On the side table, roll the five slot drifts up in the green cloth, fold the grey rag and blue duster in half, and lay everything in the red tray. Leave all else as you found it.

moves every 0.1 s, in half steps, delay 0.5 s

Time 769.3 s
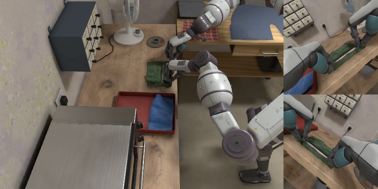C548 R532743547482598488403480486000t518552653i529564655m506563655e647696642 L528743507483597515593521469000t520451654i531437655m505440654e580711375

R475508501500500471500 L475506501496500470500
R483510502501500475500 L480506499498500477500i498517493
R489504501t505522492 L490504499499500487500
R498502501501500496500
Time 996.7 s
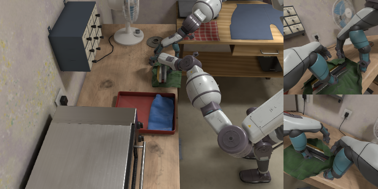C548 R526747549491597478401492507084t521506653i530610655m506610654e637681642 L516746533473587542581544462086t522495654i530390655m506389654e583724387

hold
hold
hold
Lt498498499
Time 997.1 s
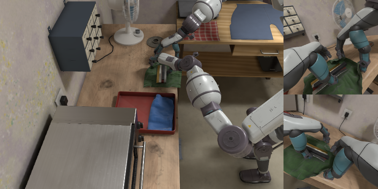C548 R526747549491597478401492507084t521506653i530610655m506610654e637681642 L516746533473587542581544462085t522495654i530390655m506389654e583724387

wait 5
Lt500500501
hold
hold
hold
Lt501500500
hold
hold
hold
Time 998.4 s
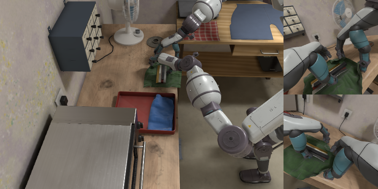C548 R526747549491597478401492507084t521506653i530610655m506610654e637681642 L516746533473587542581544462085t521495653i530390655m506389654e583724387

hold
hold
hold
hold
hold
hold
hold
Lt500499499
hold
hold
hold
hold
Lt500500501
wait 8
Lt499500500
Lt499501500m500501500
R498500499501500498500 L502496499t500501500i500503500m500504500
R498498499499500496500 L507490498i500506500m500508500
R498496499500500494500 L506482491498498499500i500509500m500510500
R496496501500500492500 L506476487497498497500i500510500m500511500
R494494500499500489500 L498472479494496490500i500511500m500511500
R492492500498500485500 L488472470490492485500i500506500m500505500e471456492
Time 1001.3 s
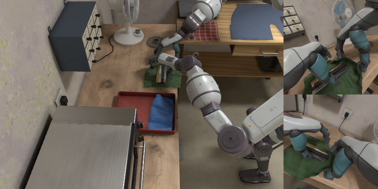C548 R526747549491597478401492507084t521506653i530610655m506610654e637681642 L516746533473587542581544462085t521495653i530390655m506390654e583724387

R492492500498500483500 L481472464486490482500i500505500m500505500
R492492500500500484500 L478472461485490479500t500498500i500502500m500501500
R494494500500500485500 L475478462485492477500t500492500i500505499m500503499
R494492500500500485500 L472486467486494475500t500498500i500502500m500501500
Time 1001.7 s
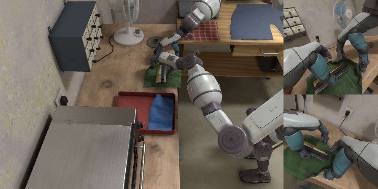C548 R525747549496597478400497507084t521506653i530610655m506610654e634680642 L518742531474588540583542462074t521496653i530401655m506402655e582721386

R492492500500502484500 L471496471486496474500t500497500i500501500
R490492499500504484500 L469500471486496474500t500496499e475458510
R490494499500504485500 L467504470488496474500t500492500e476462512
R492492500500502485500 L467504470488496474500t500490500e477466515
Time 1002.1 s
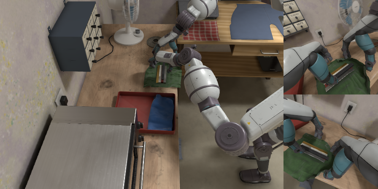C548 R524745549507597477401509507084t521506653i530610655m506610654e630678640 L514737523484594530590527465067t522494653i530407655m506408655e576712385

R494494500500502484500 L468504473486496474500
R492492500500504484500 L466502472488496474500t500494500
R492494498500504485500 L469504475490496477500t500495500
R492494498499502489500 L473504476491496479500t500498500i500501500m500501500
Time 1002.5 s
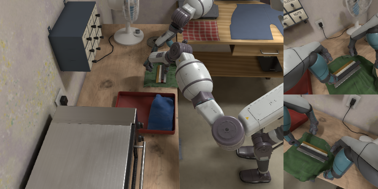C548 R523744549518595476402520509084t521506653i530610655m506610654e625677637 L508737516501598520594506466060t522488653i530409655m506409654e571703387

R496496499500500492500 L482502483492498483500t500491499i500506499m500503499
R498496501500500494500 L487500488494500490500t500498500i500500499m499500500
R498498499 L491498494497500495500i500498500m500499500
R498498499501502498500
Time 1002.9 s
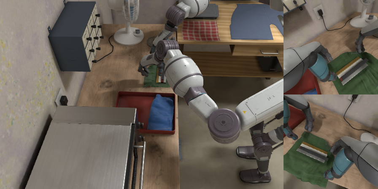C548 R522742548528593475406532511084t521506653i530610655m506610654e619677635 L502738509520597512594485469051t522479653i530409655m506409654e566698391

R500500500 Lm500499500
hold
hold
R492502500499502502500t500505500i500498500m500498500e496494499
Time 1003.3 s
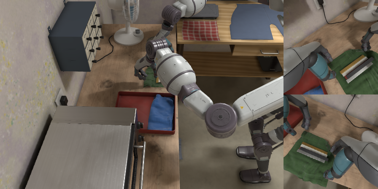C548 R521741548534591475408537511084t521506653i530610655m506610654e617676633 L499738506530595508592473471043t522474653i530411654m506410654e565696394

R486506498501504504500t500508500i500495500m500495500
R482506497501504504500t500511500i500492500m500492500
R484506498499506504500t500511500i500490500m500490500
R484504498499506504500t500511500i500489500m500489500
